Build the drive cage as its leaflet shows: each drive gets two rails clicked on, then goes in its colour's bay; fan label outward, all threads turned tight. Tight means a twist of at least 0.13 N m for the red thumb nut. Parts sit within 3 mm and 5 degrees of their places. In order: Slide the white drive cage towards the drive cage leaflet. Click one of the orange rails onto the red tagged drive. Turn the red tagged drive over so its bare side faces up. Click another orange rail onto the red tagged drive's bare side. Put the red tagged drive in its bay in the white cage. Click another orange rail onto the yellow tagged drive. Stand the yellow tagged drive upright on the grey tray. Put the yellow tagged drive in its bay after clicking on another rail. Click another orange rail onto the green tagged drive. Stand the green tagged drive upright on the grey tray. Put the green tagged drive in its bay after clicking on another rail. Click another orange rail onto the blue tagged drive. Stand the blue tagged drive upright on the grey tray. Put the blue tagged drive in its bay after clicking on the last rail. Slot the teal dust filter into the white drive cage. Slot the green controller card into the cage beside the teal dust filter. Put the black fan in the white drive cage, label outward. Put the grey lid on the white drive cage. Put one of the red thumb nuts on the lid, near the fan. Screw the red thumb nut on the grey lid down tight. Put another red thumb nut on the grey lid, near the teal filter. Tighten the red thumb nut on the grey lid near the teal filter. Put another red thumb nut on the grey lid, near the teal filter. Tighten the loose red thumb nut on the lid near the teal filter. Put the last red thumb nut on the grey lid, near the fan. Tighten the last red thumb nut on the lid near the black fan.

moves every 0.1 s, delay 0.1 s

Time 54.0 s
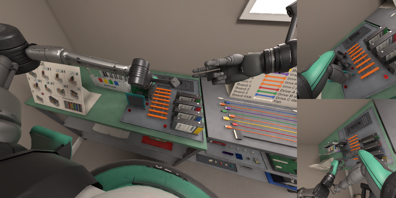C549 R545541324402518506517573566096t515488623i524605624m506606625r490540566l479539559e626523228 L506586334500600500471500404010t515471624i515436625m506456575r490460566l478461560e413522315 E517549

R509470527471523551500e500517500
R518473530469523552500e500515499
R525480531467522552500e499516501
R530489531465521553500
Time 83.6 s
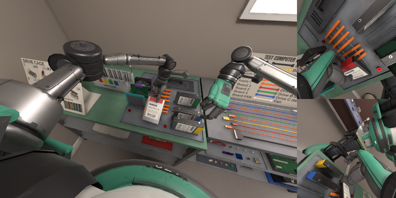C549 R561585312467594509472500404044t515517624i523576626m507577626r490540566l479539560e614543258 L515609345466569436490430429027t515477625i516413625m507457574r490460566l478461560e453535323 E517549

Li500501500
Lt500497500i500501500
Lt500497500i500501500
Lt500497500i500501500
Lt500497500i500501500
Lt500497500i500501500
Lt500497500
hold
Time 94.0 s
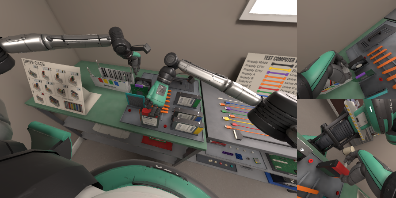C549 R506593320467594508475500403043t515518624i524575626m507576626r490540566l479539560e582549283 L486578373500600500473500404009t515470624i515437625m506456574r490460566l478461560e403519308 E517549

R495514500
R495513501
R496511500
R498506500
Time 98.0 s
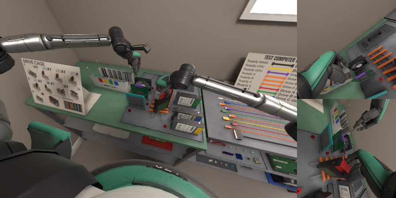C549 R522592345518597514446498584020t515527624i524562626m507563625r490543556l478541551e599548273 L486577373500600500473500404009t515470624i515437625m506456574r490460566l478461560e403519308 E517549

R519497507499533501500e489503507
R519498507499533501500e488503507
R518498507500531502500e488502507
R515498505500526501500e490502506
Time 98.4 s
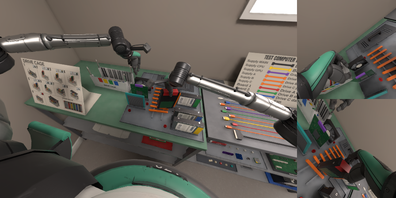C549 R530593347519598503492498600020t515527624i524562626m507563625r490543556l478541551e595550275 L486577373500600500473500404009t515470624i515437625m506456574r490460566l478461560e403519308 E517549

R511498503499518500500e492502505
R506498501499510500500e495500503
hold
hold
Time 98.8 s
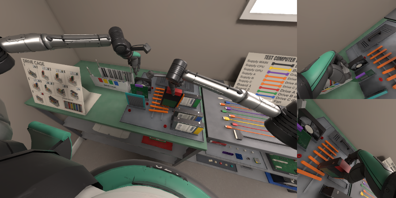C549 R536593349516599496527499596020t515527624i524562626m507563625r490543556l478541551e592551277 L486578373500600500473500404009t515470624i515437625m506456574r490460566l478461560e403519308 E517549

hold
hold
hold
R498502499502501502500
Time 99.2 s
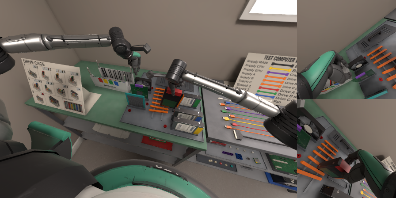C549 R536593349516599496527500596020t515527624i524562626m507563625r490543556l478541551e591551277 L486578373500600500473500404009t515470624i515437625m506456574r490460566l478461560e403519308 E517549

R498506498503502505500
R505506496503501508500t504527491
R515502495503500511500
R526500493503500514500
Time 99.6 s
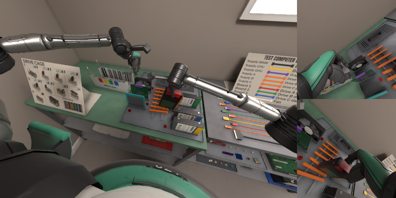C549 R536596349512599498529498596020t515527624i524562626m507563625r490543556l478541551e594553274 L486578373500600500473500404009t515470624i515437625m506456574r490460566l478461560e403519308 E517549

R531499491504500516500 L501499499
R533501490504500518500
R533507491504500518500e533500456
R532511491504500518500e528498456
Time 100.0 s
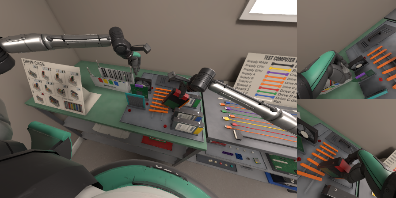C549 R546596346491599505529498596020t516527625i524562626m507563625r490543556l478541551e608556259 L486578373500600500473500404009t515470624i515437625m506456574r490460566l478461560e403519308 E517549

R531515491504500518500e523499457
R530520492503500518500e518499460
R528524492503500518500e513499465 L501501500
R525528493503500518500 L507502494
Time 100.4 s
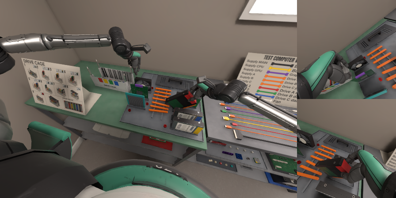C549 R561600343462591513529499596020t515527624i524562626m507563625r490543556l478541551e619554241 L486577373500600500473500404009t515470624i515437625m506456574r490460566l478461560e403519309 E517549

R522529494503500518500 L513506486e506497504
R520526494503500517500 L522510476e510497507
R517523494504500515500 L530512468e516499511
R512519496503500512500 L533514464e519500513
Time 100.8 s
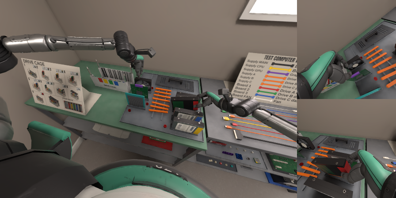C549 R570609340441579517529501596020t514527625i524562626m507563625r490543556l478541551e621554230 L490579368500600500473500404009t515470624i515437625m506456574r490460566l478461560e406518310 E517549

R509515498502500509500 L533513464
R507512499501500507500 L532514465499500501500
R506510499501500505500e496510497 L532517465
R504505500501500503500e498505499 L529524468
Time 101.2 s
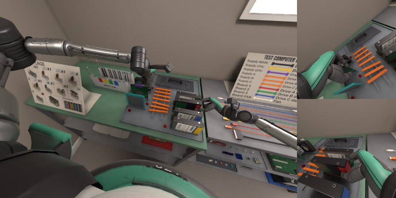C549 R575616339429567521529500596020t514527625i524562626m507563625r490543556l478541551e620557228 L504585353500600500473500404009t515470624i515437625m506456574r490460566l478461560e415519316 E517549

R501501500 L524532473
L516541482e524518509
L508547491e519522506
L503550496e514523504
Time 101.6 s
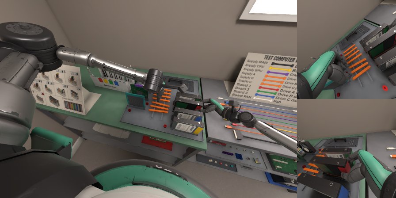C549 R576619339426564522529500596020t515527625i524561626m507562625r490543556l478541551e620559228 L516600339499600500474500404009t515470624i515437625m506456574r490460566l478461560e428525321 E517549

L499550498e511526502
L499538500e508519501
L499526501
L499514500
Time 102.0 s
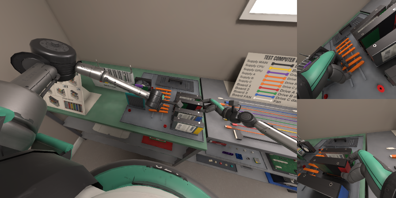C549 R576618339427564522529500596020t515527625i524561626m507562625r490543556l478541551e620558227 L517620338499600499473499404009t515470624i515437625m506456574r490460566l478461560e433534322 E517549

L499504500
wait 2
Rt505528490i498485495m499488494
hold
L500502501500498500500
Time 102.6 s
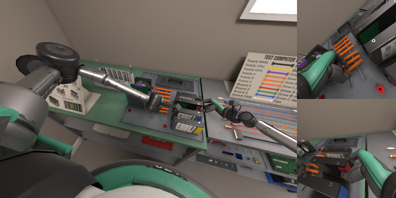C549 R576618339427564522529500596020t515527625i524561626m507562625r490543556l478541551e620558227 L517623338500600500473500404009t515470624i515437625m506456574r490460566l478461560e433536322 E517549

L501505503501494500500
L502508504501492500500
L502510503500493500500
L500509502500496500500
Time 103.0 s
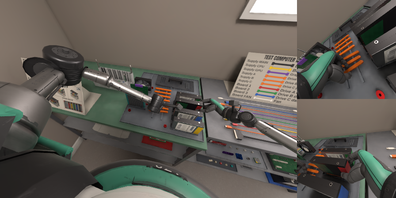C549 R576618339427564522529500596020t515527625i525561626m507562625r490543556l478541551e620558227 L518625339500600500480500402009t515470624i515437625m506456574r490460566l478461560e436538322 E517549

L500508500
L500506500
hold
Lt500495500i500504500
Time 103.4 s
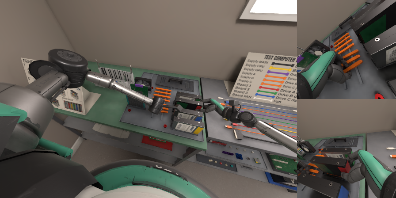C549 R576618339427564522529500596020t515527625i525561626m507562625r490543556l478541551e620558227 L518629340500600500484500401009t515470624i515437625m506456574r490460566l478461560e437541322 E517549

hold
Lt500495500i500505500
Lt500496500i501505500
Lt500496500i501503500
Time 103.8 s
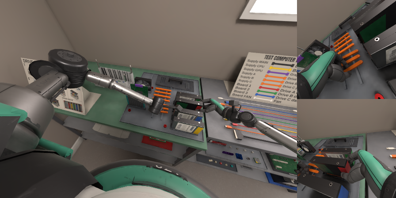C549 R576618339427564522529500596020t515527625i525561626m507562625r490543556l478541551e620558227 L518629340500600500484500401002t515466624i516440626m506456574r490460566l478461560e437541322 E517549

Rt506528490 Lt500497499i501504499
L500495500t501493497i501507497m500500497r500500498l501500498
L500486500t501489496i501511496r500500497
L499474500m500500497l501499497e495484501
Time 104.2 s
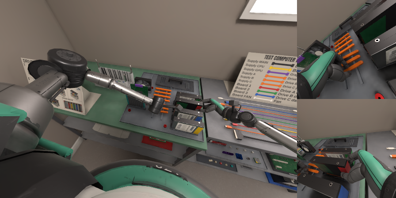C549 R576618339427564522529500596020t515527625i525561626m507562625r490543556l478541551e620558227 L518627339500600500484500401001t515465624i516442625m506456573r490460565l479461559e437540322 E517549

L498464501m500500497r500500497l501500497e493478501
L498455501m500500497r500500497e489476500
L498449500m500500497r500500497l500500498e488474499
L502447501
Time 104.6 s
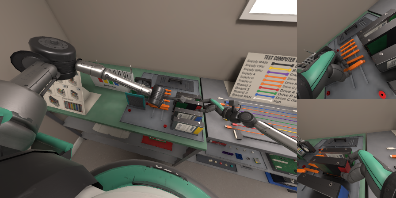C549 R576618339426564522529500596020t516527625i525561626m507562625r490543556l478541551e620558227 L517611340500600501484501401000t515464624i516442625m507456569r490460561l479461556e433532323 E517549

L511450502499501500500m500500497r500500497l500500498
L526463504499502501500
L542483505499504501500m500500497r500499497l500499498e537492506
L552497506498505501500e547500505
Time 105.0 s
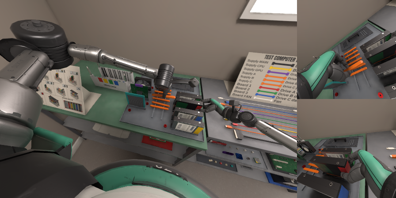C549 R576618339427564522529500596020t516527625i525561626m507562625r490543556l478541551e620558227 L525592341499600500482500402000t515464624i516442625m507456566r490460558l479461553e434523323 E517549

L555502506498505500500m500500497l500499498e548506503
L554507503499504500500e551507499
L553513500500503500500m500499498r499499499l500499499e551513495
L547510498500502499500e545510492
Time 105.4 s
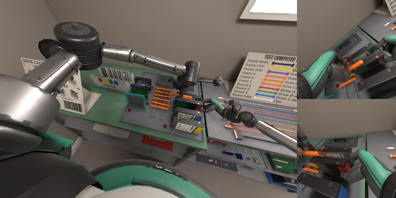C549 R576618338426564522529501596020t516527625i525562626m507562625r490543556l478541551e620559227 L548595342498600497475497403000t515464624i516442625m507456563r490459557l478459551e456525324 E517549

L534514495500501499500
L520511496r500498499
L508505498
hold
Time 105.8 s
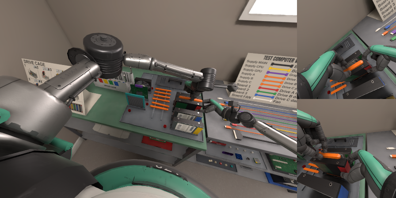C549 R576619339426564522529501596020t516527625i525562626m507562625r490543556l478541551e620559228 L561600340498600497474496404001t515464624i516442625m507455563r490458556l478459551e470530321 E517549

hold
hold
hold
L498502498502500499500
L496505495503500498500
